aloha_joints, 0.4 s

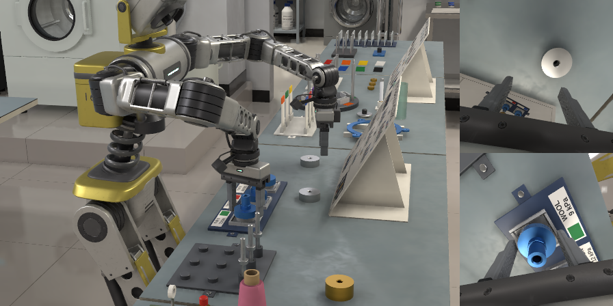R joints 98 32 -120 123 -99 65 -162, 325 -107 859, 0 0 -100, -96 30 0, 66. L joints 82 63 -93 99 -95 81 -131, 441 323 887, 0 0 -100, -21 98 0, 76. Torso joints 413. Base. Camera 768 -1701 1567, -27 91 -32, 96 28 -2
[1.432, 1.091, -1.623, 1.728, -1.661, 1.413, -2.285, 0.69, 1.704, 0.564, -2.086, 2.149, -1.724, 1.141, -2.823, 0.60, 0.413, 0.000, 0.000, 0.000]

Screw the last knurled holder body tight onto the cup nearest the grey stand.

[1.433, 1.091, -1.623, 1.727, -1.661, 1.413, -2.285, 0.69, 1.704, 0.564, -2.086, 2.147, -1.722, 1.141, -2.827, 0.47, 0.413, 0.000, 0.000, 0.000]
